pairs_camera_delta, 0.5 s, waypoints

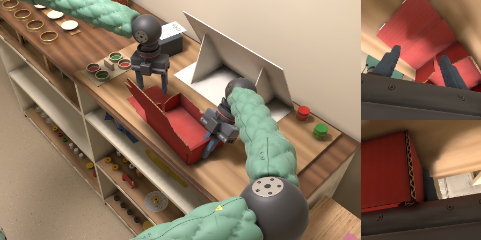R 68 94 1164, -48 81 33, 61 58 -54, 9. L -89 -105 1278, 4 75 67, 95 17 -25, 71. Base. Camera 939, 1 -69 -72

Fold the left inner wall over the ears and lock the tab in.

R: position x=-2 y=+13 z=+9 rotation rx=-2.2 ry=-1.8 rz=+1.8 grip=-2 | L: position x=-24 y=-1 z=+45 rotation rx=+2.8 ry=+24.7 rz=+24.2 grip=-1 | base forward=+0 left=+0 turn_left=+0.0
